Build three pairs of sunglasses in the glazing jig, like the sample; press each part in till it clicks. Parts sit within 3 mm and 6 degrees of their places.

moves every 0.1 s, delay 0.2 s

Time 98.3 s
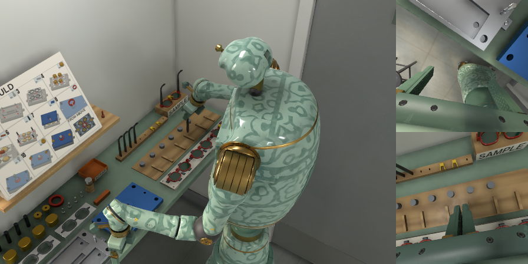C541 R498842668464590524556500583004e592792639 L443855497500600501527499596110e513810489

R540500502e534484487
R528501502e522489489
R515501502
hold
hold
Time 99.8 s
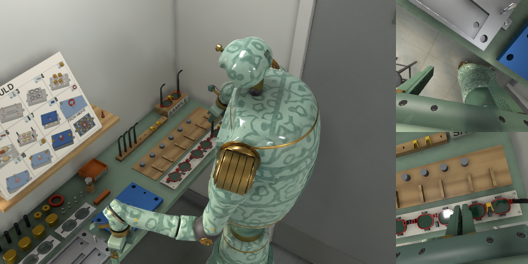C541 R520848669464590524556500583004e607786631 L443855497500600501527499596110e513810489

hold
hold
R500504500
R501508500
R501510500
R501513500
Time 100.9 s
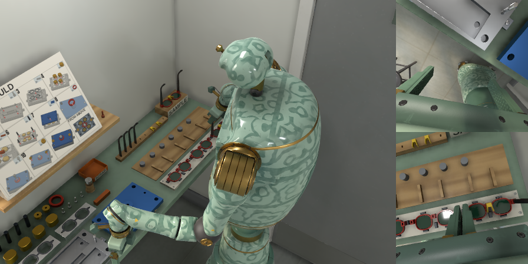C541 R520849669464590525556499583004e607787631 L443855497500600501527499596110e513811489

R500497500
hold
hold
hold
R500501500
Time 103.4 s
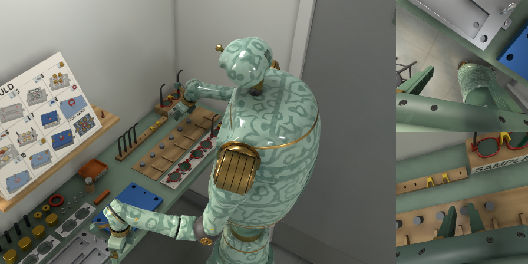C541 R479856684465590524557500582024e564796643 L443855497500600501527499596110e513810489

R456515512
R467514509
R479512505
R490507502
hold
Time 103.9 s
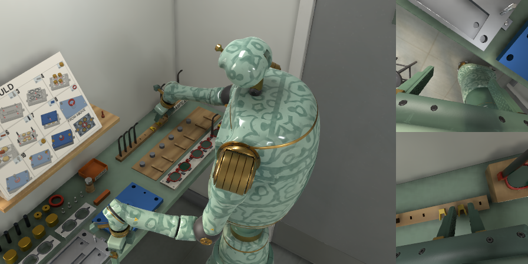C541 R458864690465590524557500582024e538793641 L443855497500600501527499596110e513810489

hold
hold
R500503500
R500507499
R501508499
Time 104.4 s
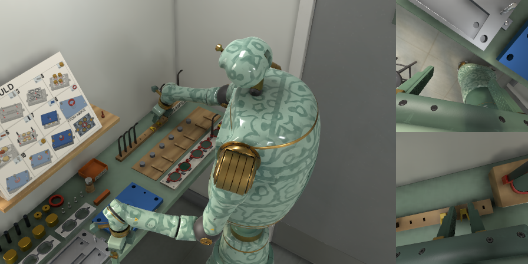C541 R457865690465590524557500582024e536793641 L443855497500600501527499596110e513810489

R501507500
R500504500
hold
R500501500
R501500500500499500476
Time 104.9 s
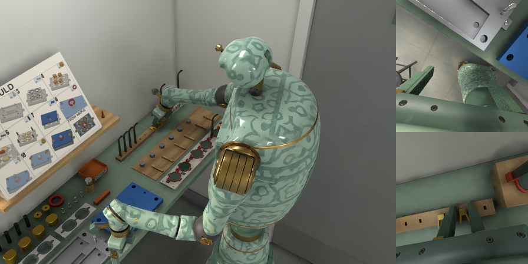C541 R457868690465590524557500582024e534793640 L443855497500600501527499596110e513810489

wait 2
R500500500
hold
R500497499
R500494499
R500492500
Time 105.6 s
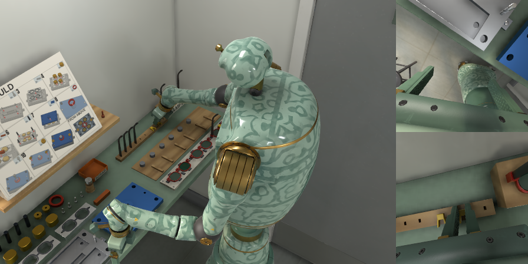C541 R458868690464590524556500583014e535793640 L443855497500600501527499596110e513810489

R501490499
R508490494
R516491487
R526494478
R535497471
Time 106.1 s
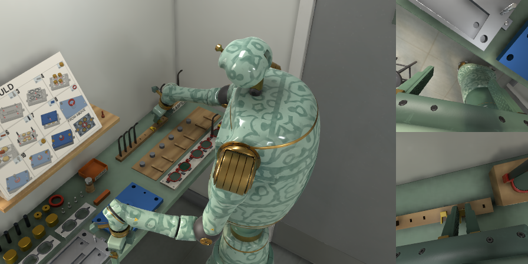C541 R460864688464590524556500583014e543796641 L443855497500600501527499596110e513810489

R539500467
R539501467
R538501468
R539501467500501499500
R538501467
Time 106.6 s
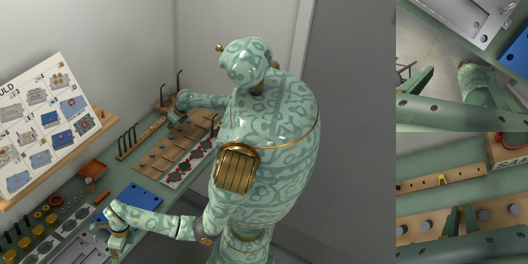C541 R479862672464590524556500583014e569800636 L443855497500600501527499596110e513810489

R539502467
R538502468e540498479
R536502470
R528503476
R518504485
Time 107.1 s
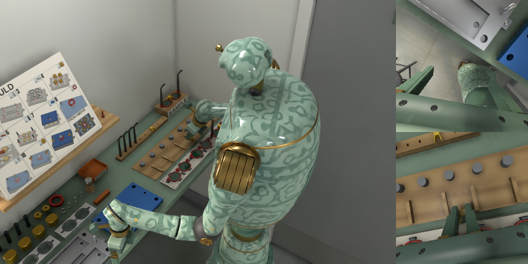C541 R500863654465590525556499583014e591800627 L443855497500600501527499596110e513811489

R508503492
R502501498
hold
hold
R500501500
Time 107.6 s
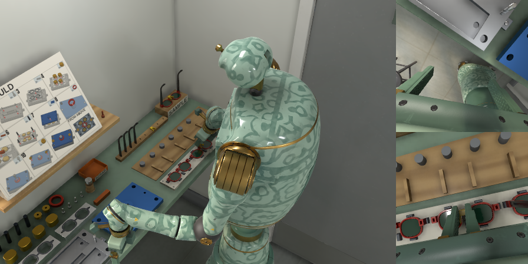C541 R507864649465590525557499582014e596799624 L443855497500600501527499596110e513811489

R500502500
R500503500
R501503500
R501503500499500501500
R500502500
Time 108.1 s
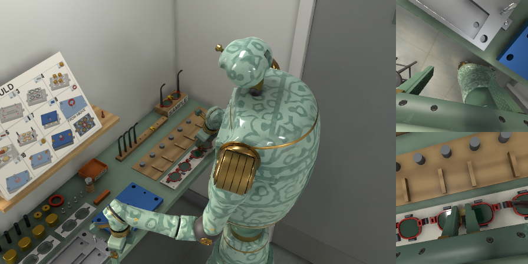C541 R507865649465590525556499583014e596799624 L443855497500600501527499596110e513811489

R500501500500500500500
hold
hold
hold
R500504500
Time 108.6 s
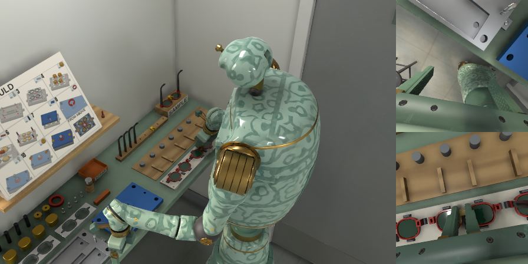C541 R507866649465590524556500583014e596799624 L443855497500600501527499596110e513811489

R500508500
R501511499
R501515499
R501515500
R501513499
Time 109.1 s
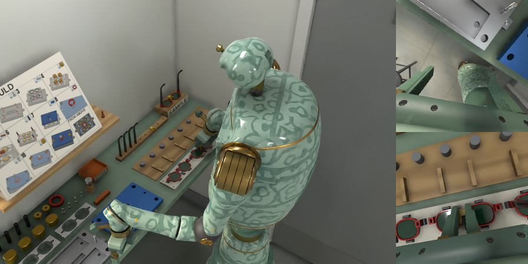C541 R506867649464590525557500582014e595799623 L443855497500600501527499596110e513810489

R502504499
R502497499
R501494499
R501495499
hold
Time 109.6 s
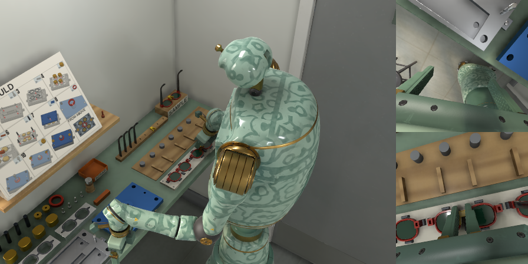C541 R507867649465590524556500583014e595799623 L443855497500600501527499596110e513811489

R500499500
hold
hold
R500502500
R500505500
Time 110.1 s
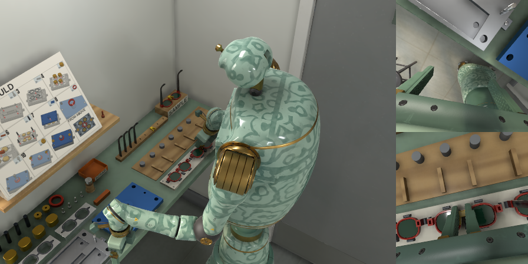C541 R507866649465590524556500583014e596799623 L443855497500600501527499596110e513811489

hold
R501502499500500500510
R501501499500500500509
hold
hold
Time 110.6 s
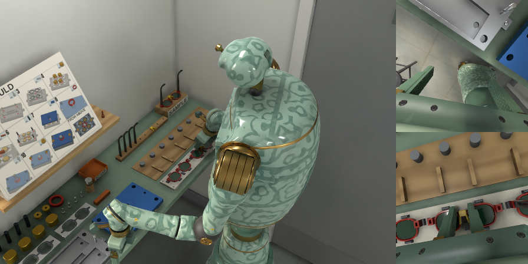C541 R507868649465590524557500582023e595799623 L443855497500600501527499596110e513811489

R500499500
R500494500
R500489500
R500482500
R499477500500500500494
R489477500
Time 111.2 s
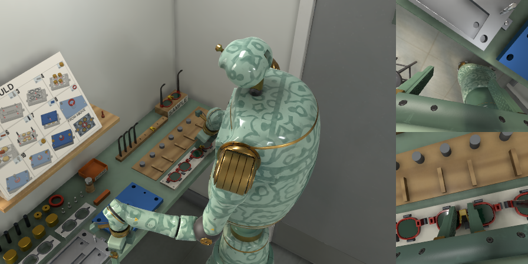C541 R507865649465590524557500582023e596798624 L443855497500600501527499596110e513811489

R477480501
R463486500
R454491499
R450493500
R450494500
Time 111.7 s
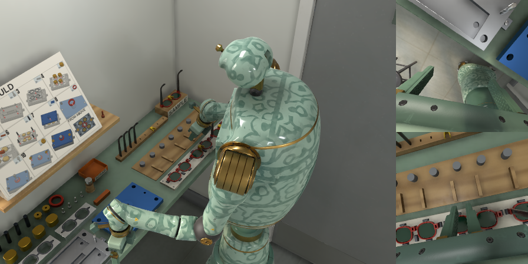C541 R494855649464590524557500582017e583803625 L443855497500600501527499596110e513811489

R450494500
R449494499
R450494500
R451494500
R452495502e452491502
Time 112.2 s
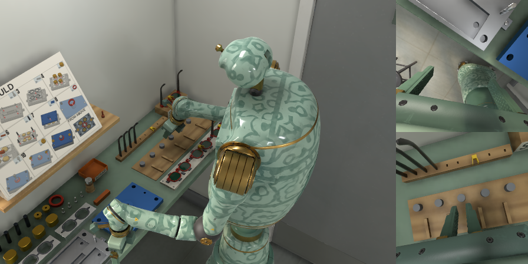C541 R467852648465590524557500582017e555807624 L443855497500600501527499596110e513811489

R454496504
R466498506
R478500506
R490501505
hold
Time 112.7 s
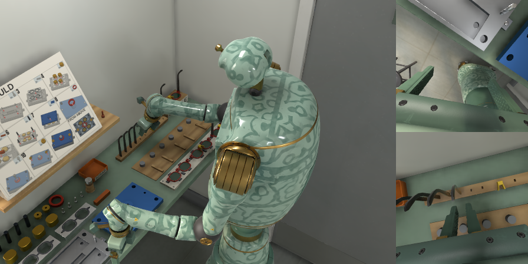C541 R443850650465591524557500582017e533802625 L443855497500600501527499596110e513811489

hold
hold
R496501503
R490503507
R485503510
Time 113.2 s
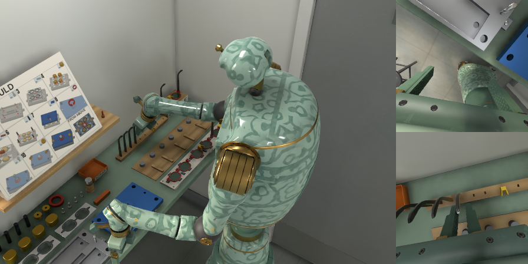C541 R442850651465590524557500582017e532801625 L443855497500600501527499596110e513811489

R484503511
R488502509
R493501506
R496500503
hold
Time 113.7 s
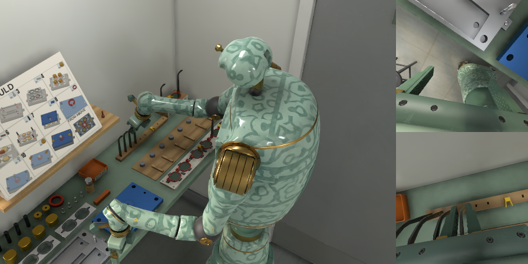C541 R435852656465590524557501582017e524796626 L443855497500600501527499596110e513811489

R500500500
R500500500500500500483
hold
hold
hold
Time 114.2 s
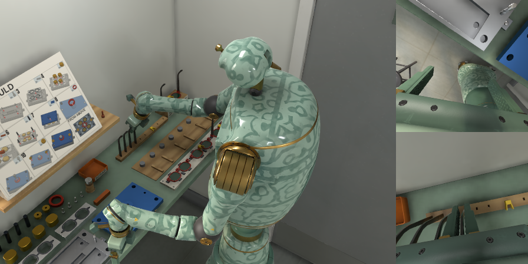C541 R434852657465590524557501582004e523796626 L443855497500600501527499596110e513811489

R501499499
R501496499
R501493500
R500489500
R502487500
R511487501
